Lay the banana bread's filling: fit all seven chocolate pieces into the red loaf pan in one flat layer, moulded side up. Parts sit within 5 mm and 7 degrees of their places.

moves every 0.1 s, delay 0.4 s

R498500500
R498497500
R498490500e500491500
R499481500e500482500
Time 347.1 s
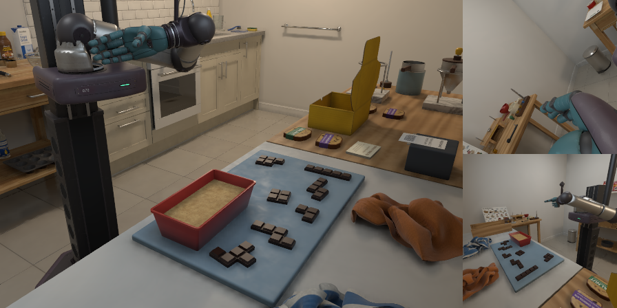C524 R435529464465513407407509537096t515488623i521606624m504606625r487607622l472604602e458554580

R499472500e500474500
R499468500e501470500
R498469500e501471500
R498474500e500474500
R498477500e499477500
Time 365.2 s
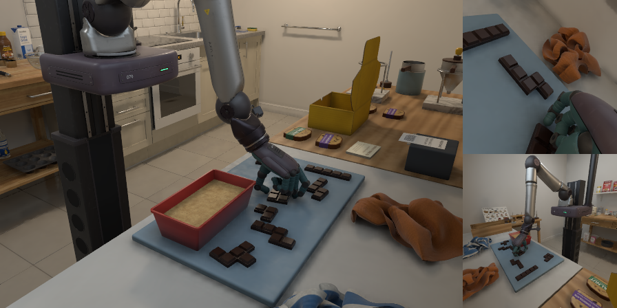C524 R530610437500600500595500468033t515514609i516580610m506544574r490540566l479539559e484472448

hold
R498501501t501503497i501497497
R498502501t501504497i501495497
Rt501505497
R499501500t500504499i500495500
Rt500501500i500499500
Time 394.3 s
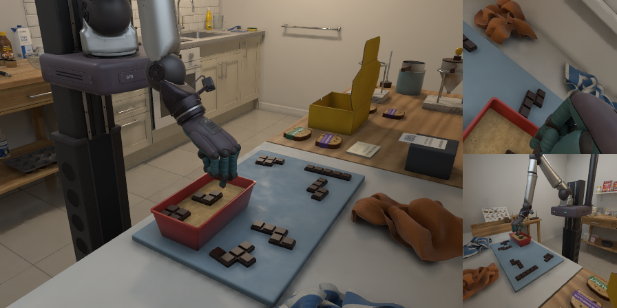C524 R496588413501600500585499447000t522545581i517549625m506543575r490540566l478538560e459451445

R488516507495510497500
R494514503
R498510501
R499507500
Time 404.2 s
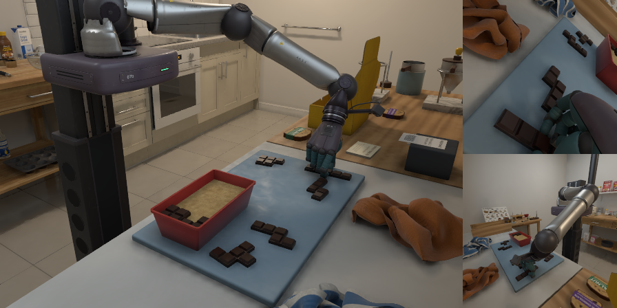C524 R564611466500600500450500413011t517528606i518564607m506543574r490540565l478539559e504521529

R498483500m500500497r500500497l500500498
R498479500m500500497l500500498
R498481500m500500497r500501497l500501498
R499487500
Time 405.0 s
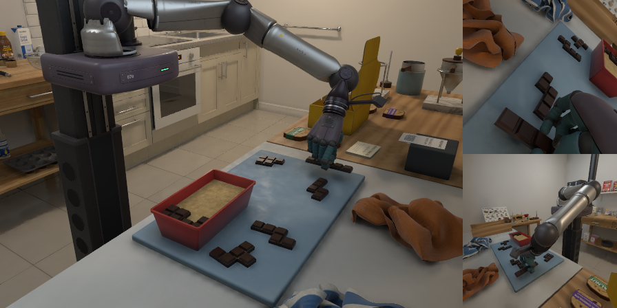C524 R564604466500600500450500413009t518530606i518564607m506544566r490540558l479540553e503516530

hold
Rr499502499
R498499499
hold
hold
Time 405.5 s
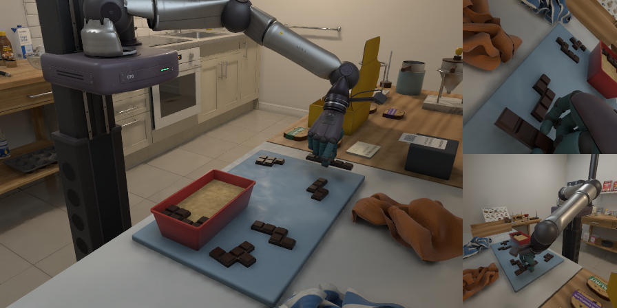C524 R564603466500600500450500413009t518530606i518564607m506545563r490542556l478542551e503515531

hold
R492495496500492499500
R485492491500484499500
R472488482500474499500
R462486474500469499500
R453486468500467500500
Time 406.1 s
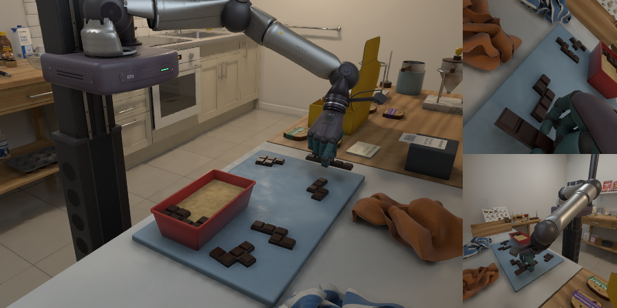C524 R563603466500600500451500413009t518530606i518564607m506545563r490543556l478542551e503515531

R448487465499467500500
R446488464499468500500
R445489463499468499500
R444489463499469499500
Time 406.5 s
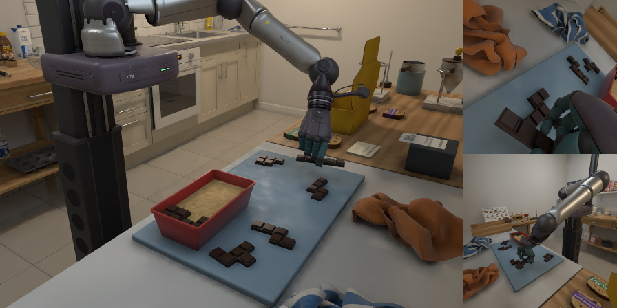C524 R555599460501600501478501402009t518530606i518564607m506545563r490543556l478542551e499507538

R444490462499469500500
R445490463499469500500
R446491463500469499500
R447491464500469499500
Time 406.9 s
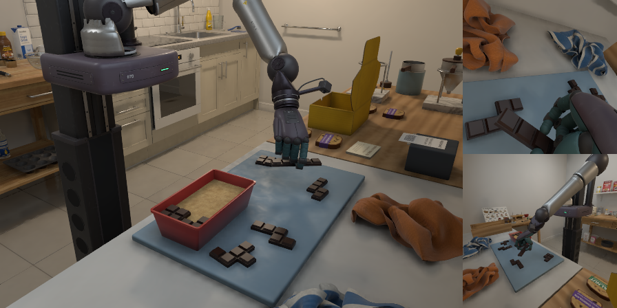C524 R537596448501600501516501401009t518530606i518564607m506545563r490543556l478542551e497487534

R447492464501469498500e459471390
R447494464501469499500
R448498465501469499500
R454503469501473499500
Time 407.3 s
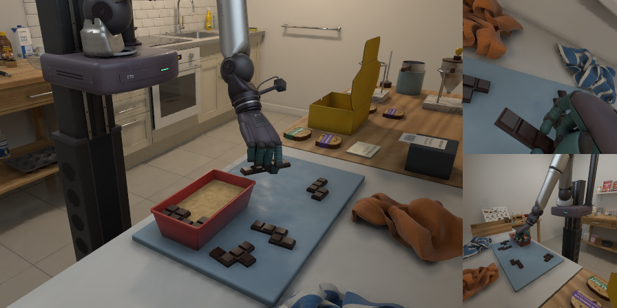C524 R518593435500600501550501413009t518530606i518564607m506545563r490543556l478542551e495463498

R463507475501479499500
R476507484501488500500
hold
hold
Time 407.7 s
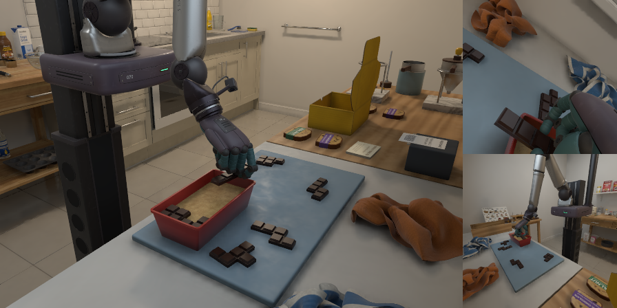C524 R501591424500600501578500437009t518530606i518564607m506545563r490543556l478542551e480455464

R499500500500500500500
R499500500
R499501500
R499505500
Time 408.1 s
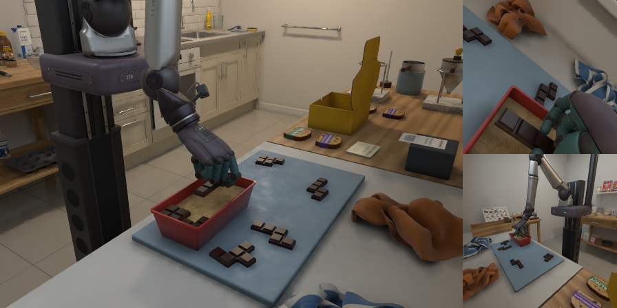C524 R493593418500600502586501449009t518530606i518564607m506545563r490543556l478542551e472456450

R500510499
R500515499500499499500
R500517499
R499514500
R499509501500500500500
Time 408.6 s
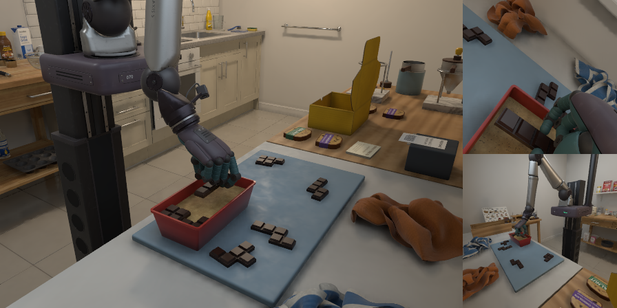C524 R493594418500600502586501449009t518530606i518564607m506545563r490543556l478542551e472457449

hold
hold
hold
Rt499504498i501495498
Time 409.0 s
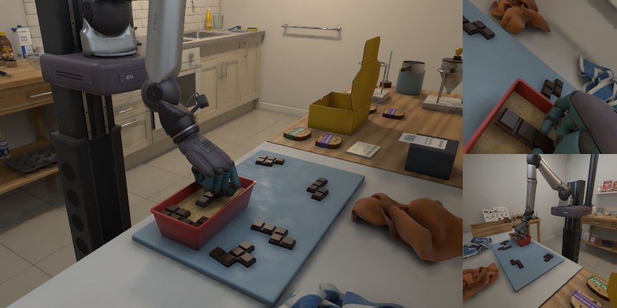C524 R493599418501600502587500450009t518530606i518564607m506545563r490543556l478542551e475462446

Rt500501499i501498499
Rt500499500i500501500
Rt500496501i499503500
hold
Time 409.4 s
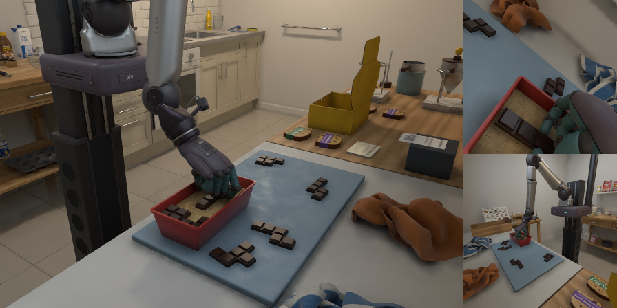C524 R493600418501600502586500450009t518530606i518564607m506545563r490543556l478542551e475463446

R499500500t500498500
R499499500i500501500m500499504r500499502l500499501
R499496500
R499491500l500500501
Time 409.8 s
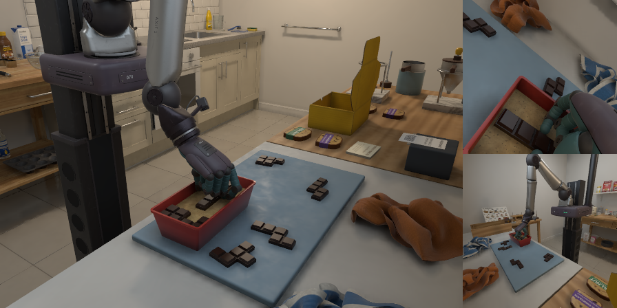C524 R493600418501600502586500450013t518528607i517566608m506545563r490543556l478542551e475463446

R499483501m500500503r500500502l500500501
R499476501t499500500m500500505r501497504l501497503
R499470501499500501500m500500506r500498506l501497504
R499470501498500501500l501499503
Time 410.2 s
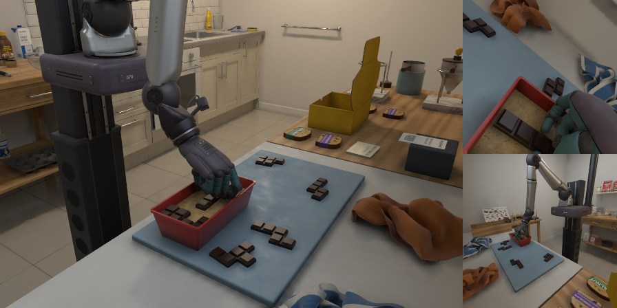C524 R494600418501600502586500450014t518527606i517567608m506544566r490542557l478541552e475463446

R499479500498500501500m500500503r500501503l501500502
R499489501r500500502l501500502
R499497500499500500500r500500502
Rr500500502l500500502
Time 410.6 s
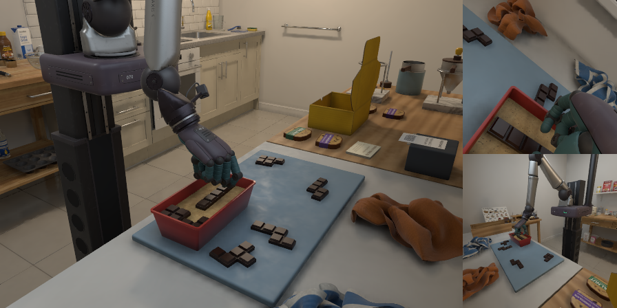C524 R493592418500600502586500450014t517527606i517567608m506544572r490540562l478538556e471456449

hold
hold
Ri500501500
Rt513506503i499508503m500500506r500500501l500500501
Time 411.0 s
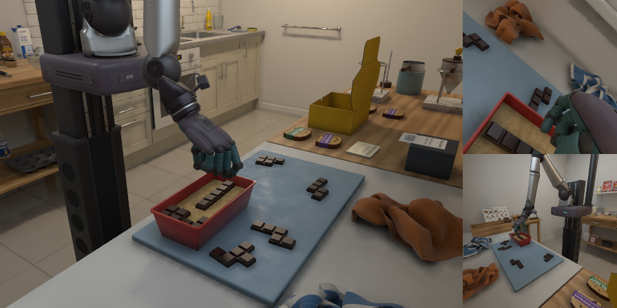C524 R493588418500600500586500450014t517527606i517567608m506543574r490540565l479539558e468452453

Rt536523500i500534509m498510532r499500517l500499506
Rt546542489i502559500m497553551r496526548l496509530
Rt535554475i509561487m498597528r493578546l487544544
Rt507555467i508539481m500596493r493597514l480574525
Rt490539474i507513490r496575483l485572494
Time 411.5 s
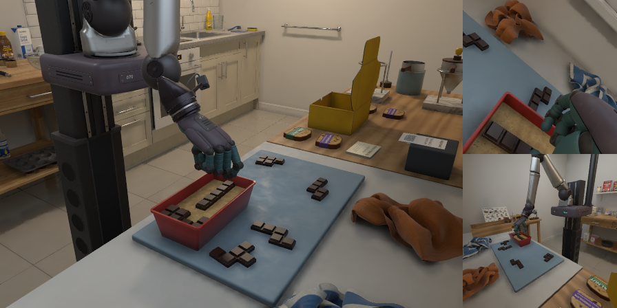C524 R493588418500600500586500450013t525530609i517573610m506543579r490540567l478538560e469452453

Rt487519487i503504496m501511492r500524488l493533488
Rt494502501i498492509m500492506r501503497l498509493
Rt497486511i491463525m499456520r501480511l500494504
Rt490471514i490430528m500414501r504432510l507463513
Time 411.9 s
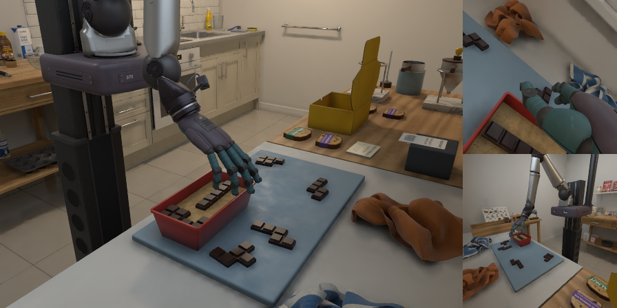C524 R493588418500600500586500450034t569593580i524640601m504643612r483625613l462596604e469452453

Rt478459509i495426515m502411464r506409476l516430494
Rt469458496i500446501m503445451r506430451l517435466
Rt477470493m502483466r503472458l505464460
Rt486482495r501496483l505492476
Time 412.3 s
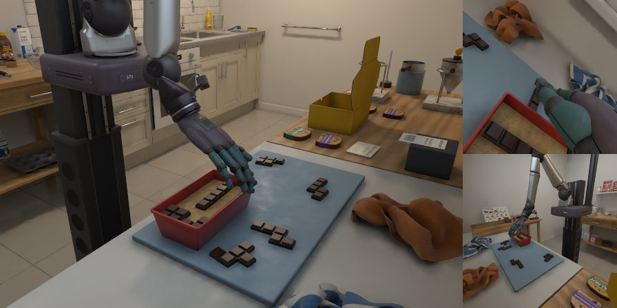C524 R493588418500600500586500450008t556595583i519618618m503619623r484624612l459611595e469452453

Rt494494498m500499496r500499494l503500493
R500499500t498498499m500500498r500501495l501500495
R501499499498503497500t498499499i500497499
R503500498496507493500
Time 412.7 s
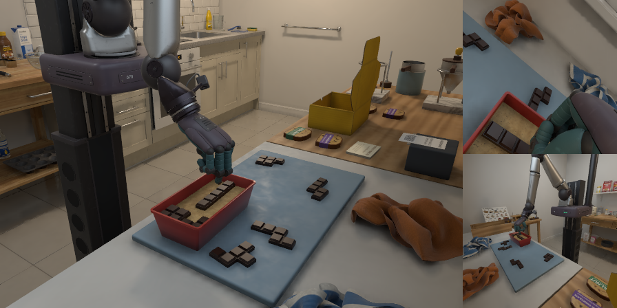C524 R493588418500600500586500450000t526548582i517552626m506544577r490539572l476538566e469452453

R505503497493511489500
R507508495492513487500
R506512494492511489500
R503515495494508492500e525528496
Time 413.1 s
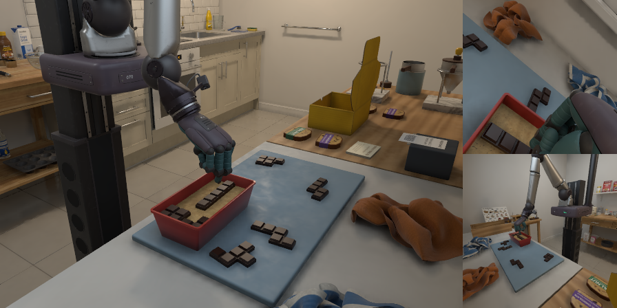C524 R494588418502600499586498448000t522545581i517549625m506543575r490540566l478538560e469452453

R501515498e519523496
R500513500
R500510501
R499507501
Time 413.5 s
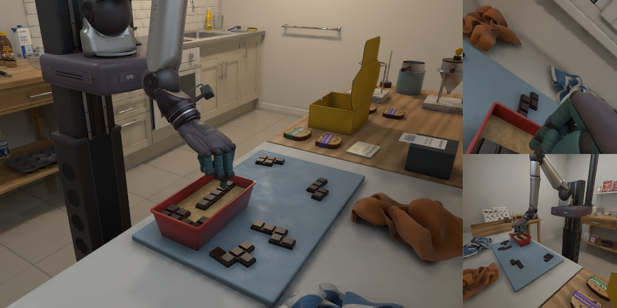C524 R497591416514598489577482438000t521545581i517548624m506543575r490540566l478538560e476458453

R497504502
R494501503
R491500505
R488499507
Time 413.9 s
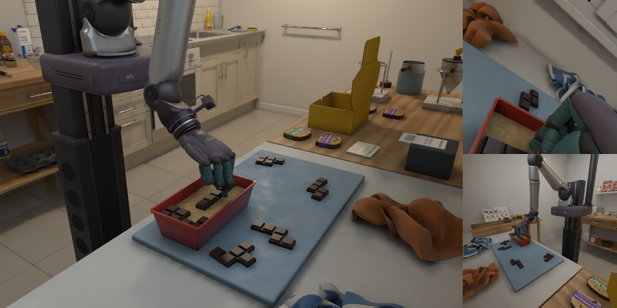C524 R497595415516598487575479437000t521545581i517548624m506543575r490540566l478538560e481465451

R487500509
R486499510
R486500510
R486500510
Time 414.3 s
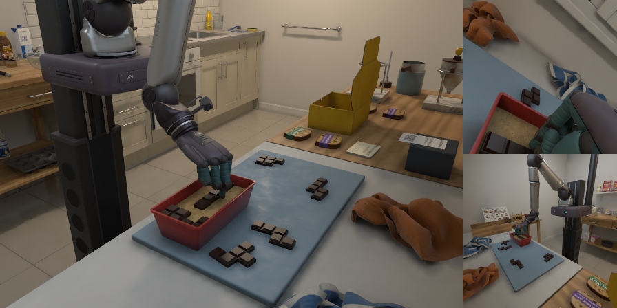C524 R495596416516598487575479437000t521545581i517548625m506543575r490540566l478538560e482466451

R488500508
R491500506
hold
R498499501
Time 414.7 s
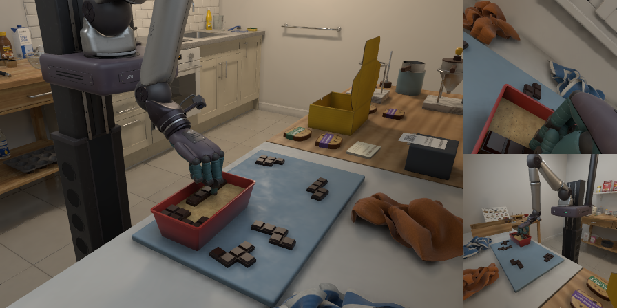C524 R491596420516598487575479437000t521545581i517548625m506543575r490540566l478538560e482467450

R500496499
R502492498
R503484499503500503500
R505478501506500507500
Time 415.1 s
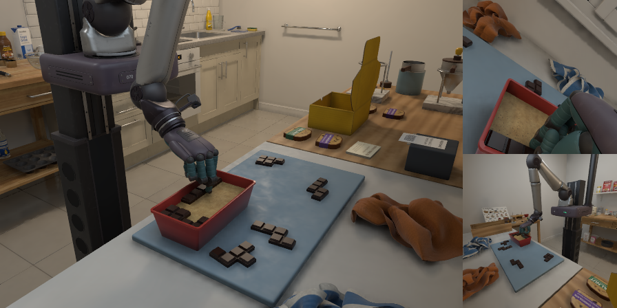C524 R489596421516598487575479437000t521545581i517549625m506543575r490540566l478538560e482467449

R510479505510500512500
R514484509511500514500
R512491508508500511500
hold
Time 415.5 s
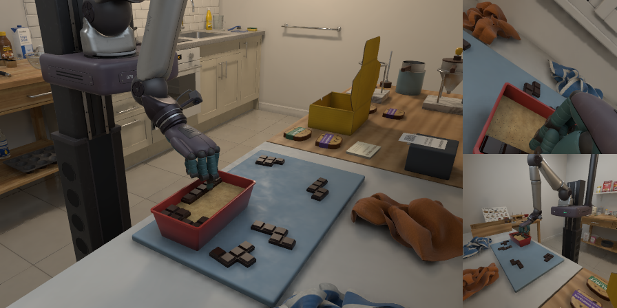C524 R490593421514598489575482437000t521545581i517548624m506543575r490540566l478538560e480464450

hold
hold
R499499500
Ri500501500
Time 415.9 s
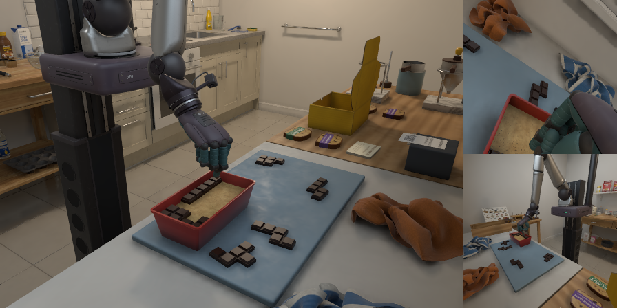C524 R493588424501600499577499436000t521545581i517548624m506543575r490540566l478538560e474452459

Rt500500507i499509502
Rt498491529i497528505
Rt496467542i498545502
Rt495449533i499546497l501501500
Rt497455514i501530495
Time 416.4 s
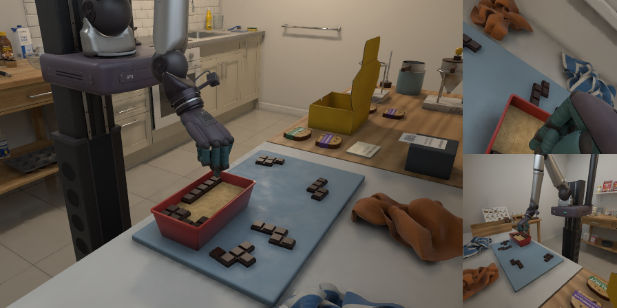C524 R493588424500600500576500436000t521545581i517548624m506543575r490540566l478538560e474451460

Rt498473500
hold
hold
R504498509500498500500t500508501i500494502
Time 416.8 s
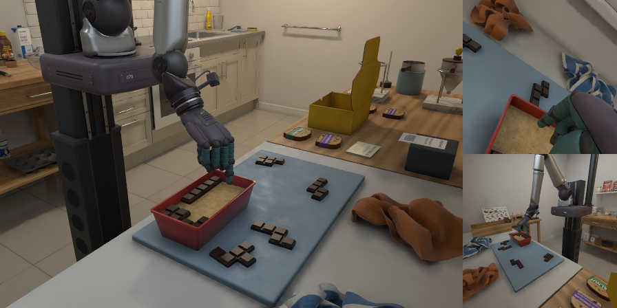C524 R493588424500600500576500436037t517515623i515591628m506543575r490540566l478539560e474451460

R509498519500495500500t500511501i500489501
R517499533500493500500t500513500i500488501
R521502542500493500500t500510496i500489496
R524505548501493500500t500510490i500489489
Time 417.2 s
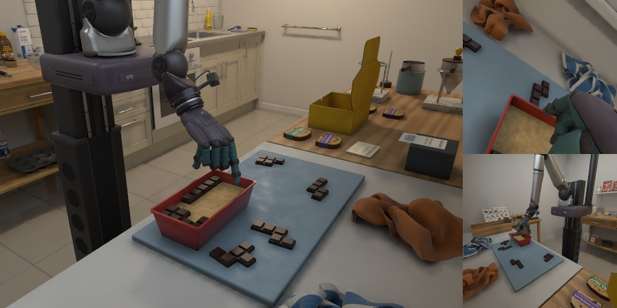C524 R493588424500600500576500436071t515489623i516605624m506543575r490540566l478539560e474451460

R525508549501493500500t500507491
R525509549500493500500t499502495i499497492
R525510548500493499500t500503494i500498496
R525511548500493499500t500504498i500497500m500500499r500500499l501500499e522511539
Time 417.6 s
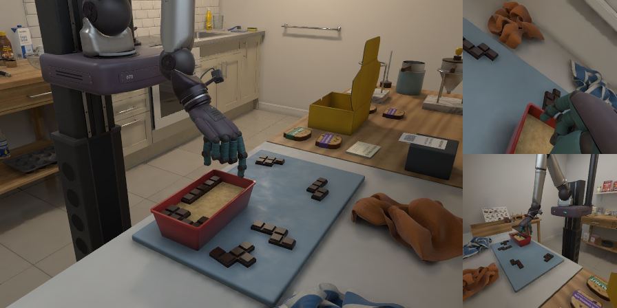C524 R498587433500600500580500441048t515504624i516591625m506543575r490540566l478539560e476450466

R524512548500493500500t500502495i500498497r500500499l501500500
R525512548500494500500t500502500i500498499
R524513548500494500500t500500498i500501498r500500501
R524515547500494500500i500501499
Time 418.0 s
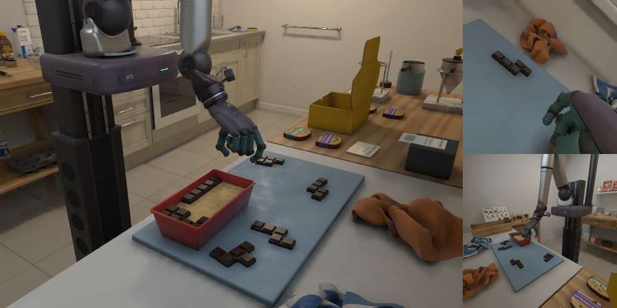C524 R507590449500600500585500447037t515511614i515582613m506543575r490540566l478539560e484453477

R522518544500493500500m500500501
R519519537500494499500
R514519528
R507513516
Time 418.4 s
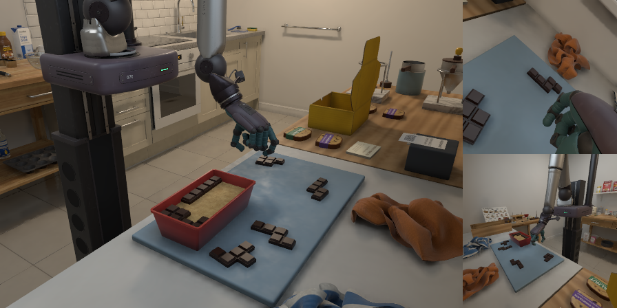C524 R516595466500600500589500454033t515514611i515580612m506543574r490540566l479539560e490457491

R503507507500499500500
hold
hold
hold
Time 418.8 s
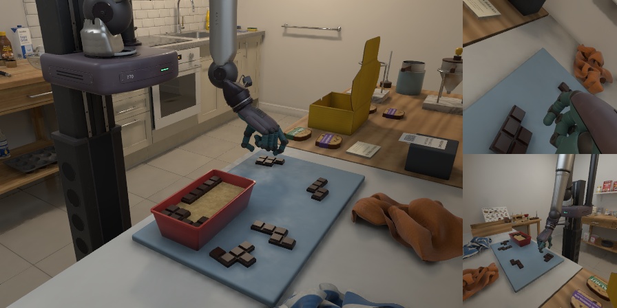C524 R523601479500600500592500460033t515513610i515580611m506543575r490540566l479539560e495463501

R498504499
R498509499
R498514499
R499515500
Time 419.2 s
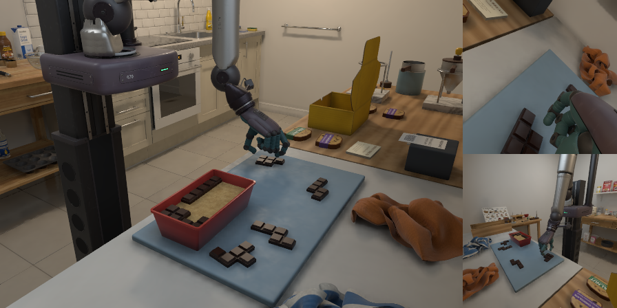C524 R524603481500600500592500461033t515513610i515580611m506543575r490540566l479539560e496465502

R499513500
R499509500
hold
hold
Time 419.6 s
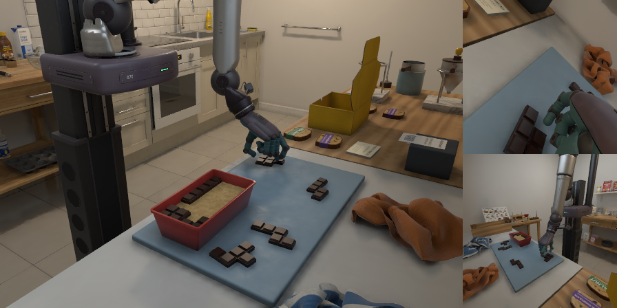C524 R524607481500600500592500461033t515513610i515580611m506543575r490540566l479539560e498468502

hold
R499502500t501504497i501495497
R499504500
Rt501504497
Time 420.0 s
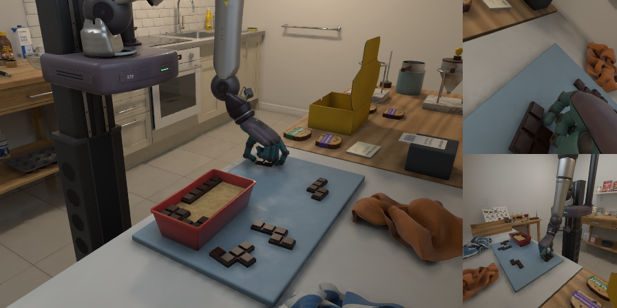C524 R524609481500600500592500461033t515513610i515580610m506543575r490540566l479539560e500471502

Rt500501500i500498500
Rt500502500i500497500m500500499r500500499l500500499
Rt500504499i501495499m500500497r500500497l500500498
Rt500507499i501493498l500500497
Rm500500497r500500497
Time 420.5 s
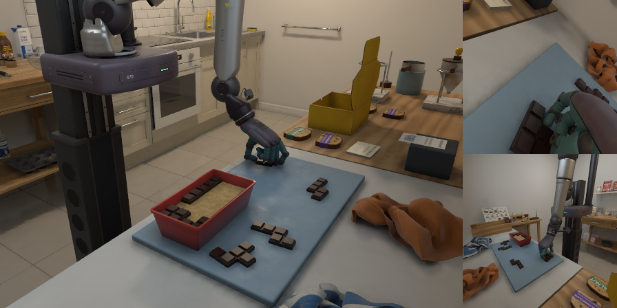C524 R525610481500600500592500461028t516517607i516576607m506543575r490540566l479539560e500472502

R498497499i501493499m500500497r500500497l501500497
R498493499m500500497r500500497
R498489499m500500497r500500497l501501498
R498485500t501507498m500500497r500500497l500500498
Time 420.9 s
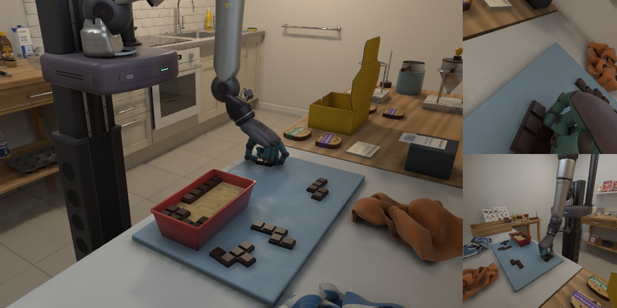C524 R525610481500600500592500461026t516518607i516575607m506543572r490540564l479539557e500472502

R499481500
R499479500m500500497r500501497l500500498
R499484500
R499491500m500500497
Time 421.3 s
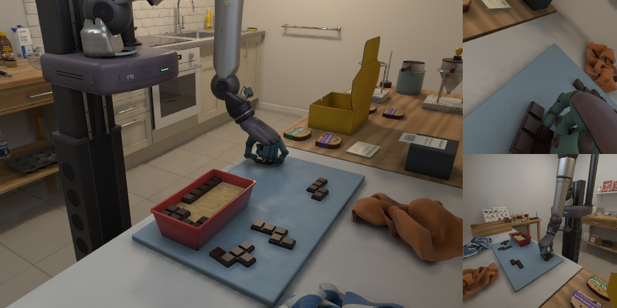C524 R524608481500600500592500461026t516518607i517575608m506544568r490540560l479540555e499471502

Rm500501498r499501499l500501499
hold
R499499499
R498499499501501499500r500502499l500501499
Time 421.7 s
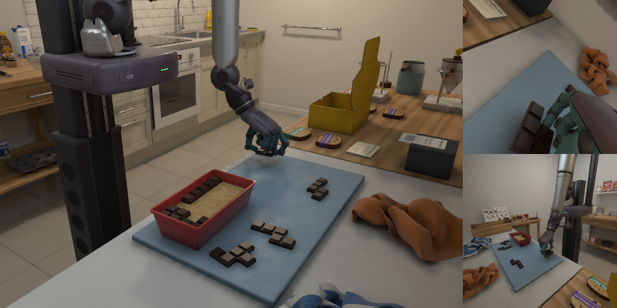C524 R524602481500600500592500461026t516519607i516575608m506544565r490541557l479540552e496465502

R496497495501508499500
R494495489501516499500
R490491477500526499500
R485488467500533499500
R481486459500536499500e493493516
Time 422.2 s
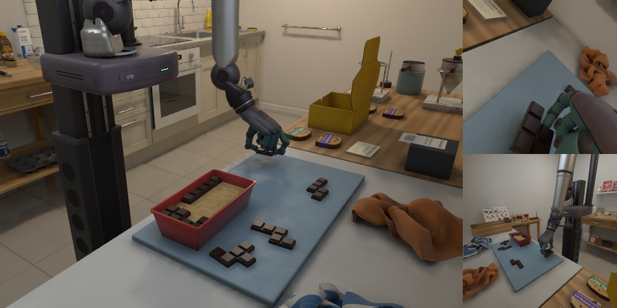C524 R524602481500600500592500461026t516519607i516575608m506545563r490542556l478541551e495464502

R479485455501537499500e493494514
R478485452500536499500
R478485451500536499500
R478486450500535499500
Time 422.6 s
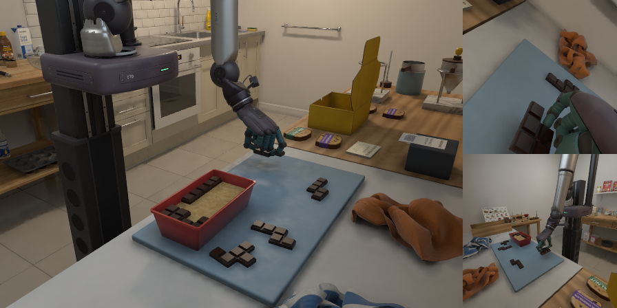C524 R522600475501600501579499439026t516519607i516575608m506545563r490543556l478542551e494462505

R477487449500535499500
R476489449500535499500
R477490449499535499500
R479490450499535499500e518577563
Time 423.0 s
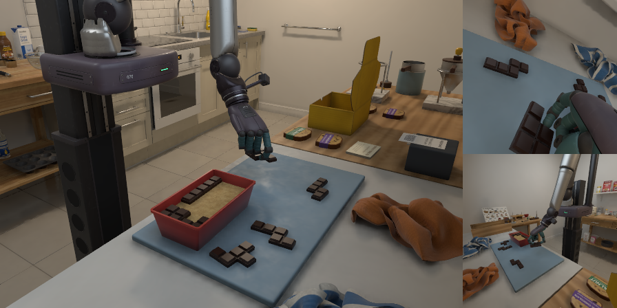C524 R515595459503600501546499411026t516519607i516575608m506545563r490543556l478542551e492461509

R480490450499534499500e520585548
R479492450499535499500e521578518
R478498450499534500500e522568495
R481506458499529500500
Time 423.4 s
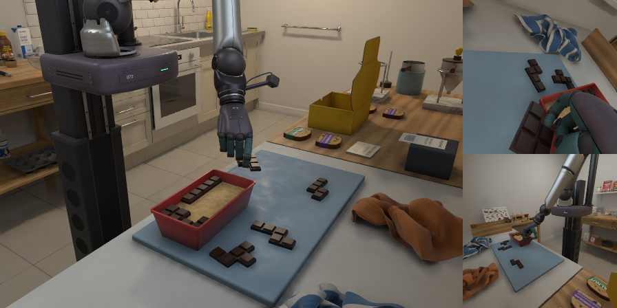C524 R507592441504600500506500400026t516519607i516575608m506545563r490543556l478542551e494468519

R485513469499522501500
R490512483499513500500
hold
R497501498
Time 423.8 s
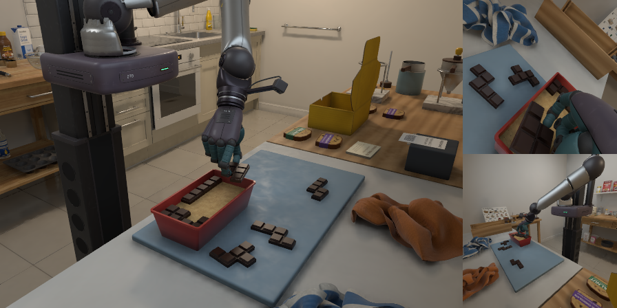C524 R501589425505600497466499406026t516519607i516575608m506545563r490543556l478542551e502494530

hold
hold
R499505500499500499500
R499511502
